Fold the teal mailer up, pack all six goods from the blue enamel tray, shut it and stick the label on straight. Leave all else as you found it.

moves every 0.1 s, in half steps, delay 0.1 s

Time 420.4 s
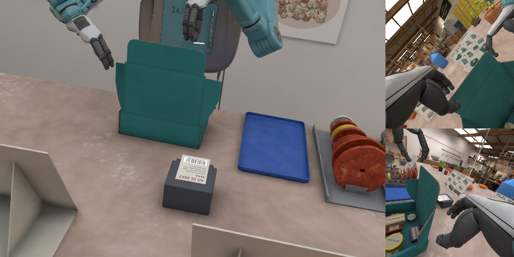C530 R450627555545589511544488411055t515512624i521582625m505582625e408617635 L509600554498596474536526590030t515476624i521431625m504431625e570611599

R513542491522516479500 L483502466504468509500e484468491
R530542496520514481500 L491502479503480505500e489482495
R542536499515512483500 Le497494497
R531522502
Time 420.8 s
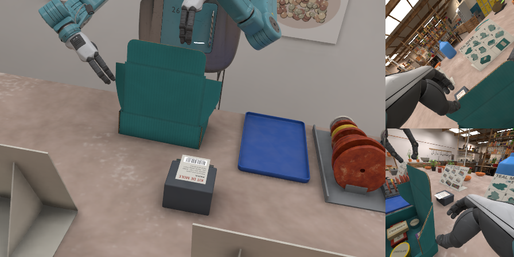C530 R455637554562576519531499405055t515512624i521582625m505582625e413623636 L506600547497597476513524596030t515476624i521431625m504431625e566604597

L500500500
R500500500500502500500
hold
R500500500500500500500
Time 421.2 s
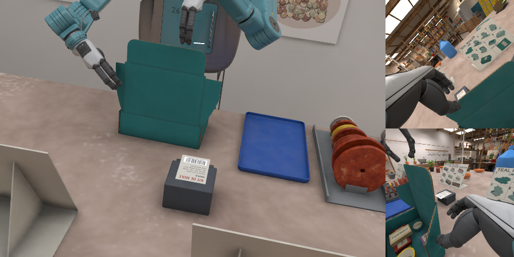C530 R458638554564574519529500404055t515512624i521582625m505582625e413624636 L506600547497597476514524596030t515476624i521431625m504431625e566604597

L500502500t500497500i500502500m500502500
L500518500t500495500i500504500m500504500e512502501
L498534499i500504500m500504500e523504500
L498540499t501491498i500505499m500502499e527504499
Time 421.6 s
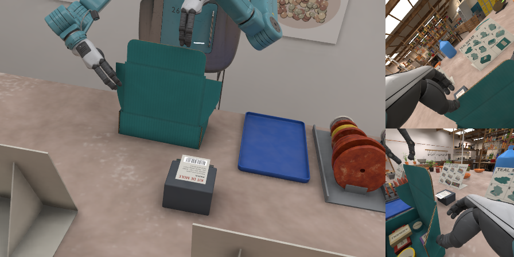C530 R458638554564574519529500404055t515512624i521582625m505582625e413624636 L506603547497597476514524596024t515472624i521434625m504433625e567605597

L496538499t500499500i500501500m500501500e523502500
L498524499t501493498i500504499m500502499e515500500
Lt500503501i500499501m500501501
Lt500496499i500503499m500501500
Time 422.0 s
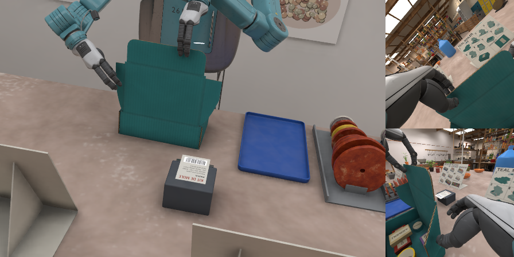C530 R458639554564574519529500404055t515512624i521582625m505582625e413624636 L505609547497597476514524596015t516466623i521437625m504436624e572605597

Lt499502501i500500501m500501501
Lt500498501i500504501m500504501
Lt500499501i500503501m500504500
Lt500496501i500506500m500506500
Lt500495500i500507500m500506500
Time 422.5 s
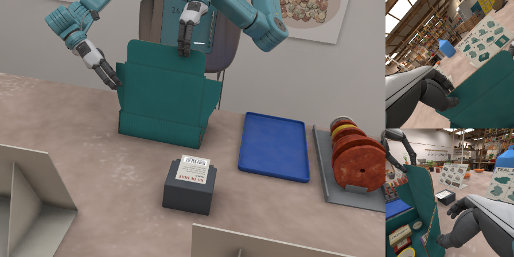C530 R458638554564574519529500404055t515512624i521582625m505582625e413624636 L505609547497597476514524596012t515466624i521440626m504439626e572605597

Lt500495500i500507500m500505500
Lt500494499i500506499m500506499
Lt500496500m500505500
Lt501486495i499511496m501504498
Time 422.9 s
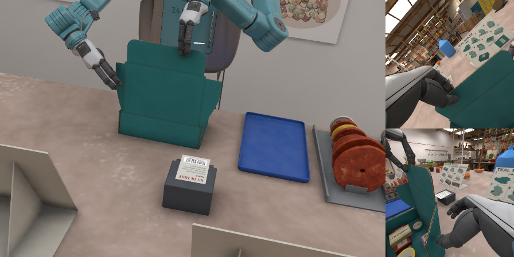C530 R458638554564574519529500404055t515512624i521582625m505582625e413624636 L505609547497597476514524596001t515462625i521447626m504445626e572605597

Lt503471486i498519491m501508495
L500500500498500501500t505462478i497526486m501512492
L502500509486504504500
L505502518474510505500i498527485m501513493
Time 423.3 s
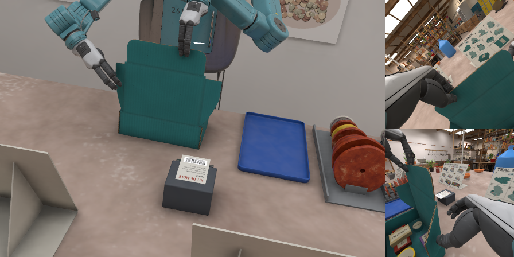C530 R458639554564574519529500404055t515512624i521582625m505582625e413624636 L505609547496597474514526596000t515459624i521448626m504447625e572606597

L506504523467508505500
L506506523465504507500m499513493
L506510524465502507500
L505514526465500507500
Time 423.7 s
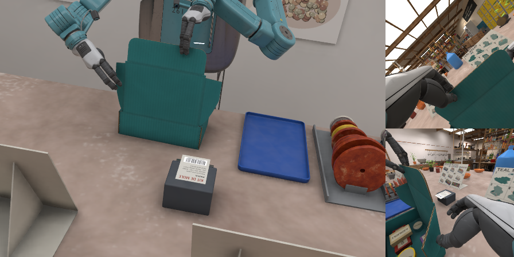C530 R458638554564574519529500404055t515512624i521582625m505582625e413624636 L506610551490587452517549586000t516459624i521448626m507447625e579612600

L507518527465500507500
L507524525465500507500e532534526
L506530523465500507500e530532527
L507536521465500505500
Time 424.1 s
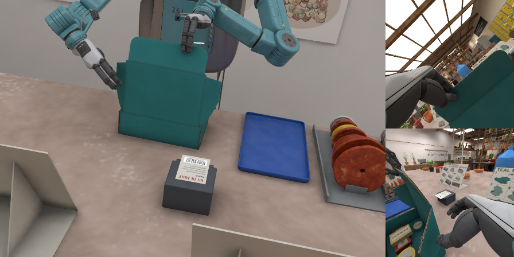C530 R458638554564574519529500404055t515512624i521582625m505582625e413624636 L507611557486571431513571570000t515458623i521447626m505446625e586619605

L506542516465498505500
L505546512467498505500
L504550507467500505500
L503550505467500505500e513528527
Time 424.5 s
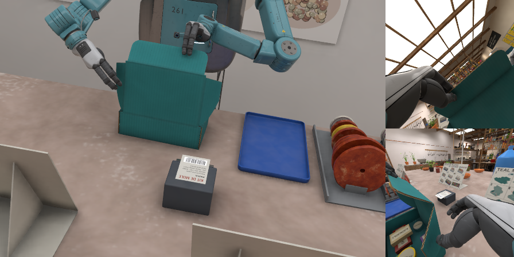C530 R458638554564574519529500404055t515512624i521582625m505582625e413624636 L508616561483549415509587548000t515458623i521447626m505446625e590627612

L503550503467498505500e506524523
L502546501469498506500t504473487i498522490m500510495
L501534498481500503500t501490496i499508497m500504498
Lt500500499i500499500m500499500
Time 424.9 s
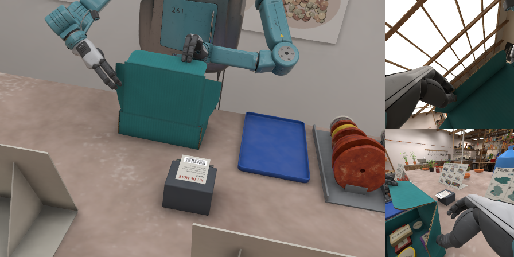C530 R458638554564574519529500404055t515512624i521582625m505582625e413624636 L508623562481526405504597526000t515459624i521447626m505447625e592632617

Lt500500499i500498500m500498500
Lt500500499i500498499m500498500
Lt500501500i500499500m500498500
Lt500505500i500494499m500495500
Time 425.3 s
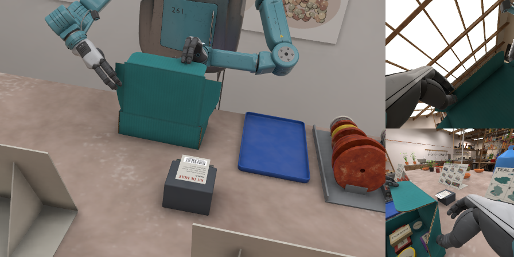C530 R458638554564574519529500404055t515512624i521582625m505582625e413624636 L508623562481525405505597524002t515460623i521443626m505443625e592633617

Lt500506501i500493499m500494500
Lt500505501m499495500
L501504496t500503501i500498499
L501506496i500501499m499500499
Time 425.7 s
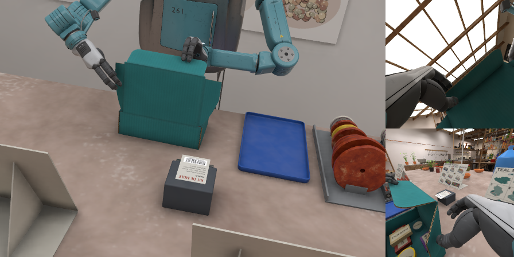C530 R458638554564574519529500404055t515512624i521582625m505582625e413624636 L508624562481525405505597525016t515466624i521435625m504435626e592633617

L500518500t500501500i500502499m500502499
L498530501i500503499
L498536499i500504500m500503500
L497538495i500505500m500504499
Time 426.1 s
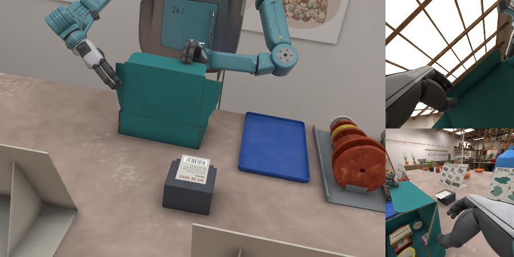C530 R458638554564574519529500404055t515512624i521582625m505582625e413624636 L508627563481525405505597524017t515467624i521435625m504435625e592634618

L496540491i500505500m500504499
L496534491i500505499m500504499
L500500500m500504499e501496496
L503462513i500504499m500505499e507488490
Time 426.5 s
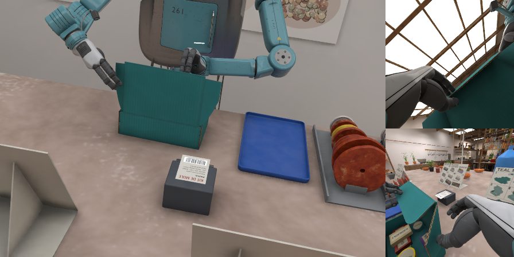C530 R458638554564574519529500404055t515512624i521582625m505582625e413624636 L507632562481525405505597525015t515467624i521438625m504436625e591636620

L504444522e511488491
L507444525t500504500i500498500m500498500e512488495
L522448519504502499500t500510500i500490500m500490500e524482494
L536454506510504501500t500514500i500483500m500484500
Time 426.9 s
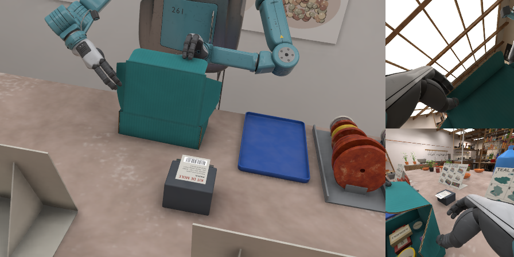C530 R458638554564574519529500404055t515512624i521582625m505582625e413624636 L509621567481526405505597526016t515469624i521439625m504438625e593633618

L542464491518510501500t500517500i500481500m500482500
L541472480527516501500m500488501
L540478476531520502500
L540480476533520501500
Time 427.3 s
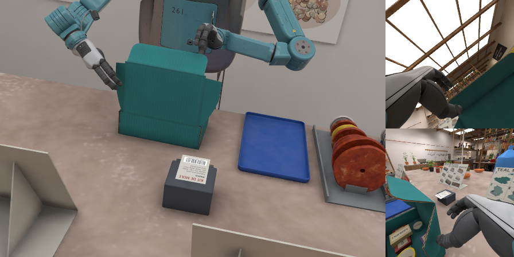C530 R458638554564574519529500404055t515512624i521582625m505582625e413624636 L517614565472541413507591540053t515487624i521419625m504419625e604626618

L540482476533518501500i500500501
L538486475533518501500e564428510
L539492474533520501500e562426516
L541498472533520501500e556432522
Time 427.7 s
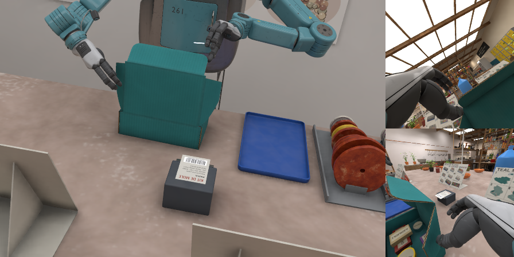C530 R458638554564574519529500404055t515512624i521582625m505582625e413624636 L525612560461560430514579560055t515488624i521418626m504419626e618612619

L540506470532518503500e547442524
L538510469532518503500
L536514469533520501500
L536516469533520501500
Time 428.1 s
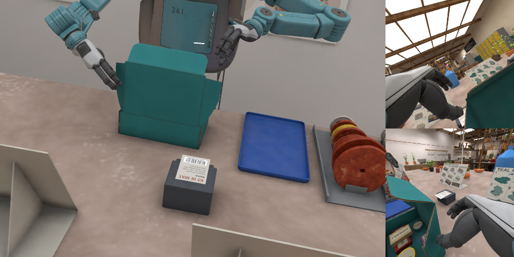C530 R458638554564574519529500404055t515512624i521582625m505582625e413624636 L533614555451573452522563574055t515488624i521418626m504419626e629599624

L536518469533518501500
L531518471533518501500
L527518472531516502500e497446489
L522518475524514503500
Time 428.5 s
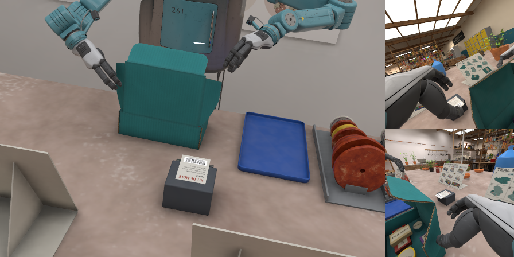C530 R458638554564574519529500404055t515512624i521582625m505582625e413624636 L540618549446581478533544583055t515488624i521418626m504419626e632589625

L518520474523512500500
L508530471527516499500
L496538470533518501500
L483542472532520503500
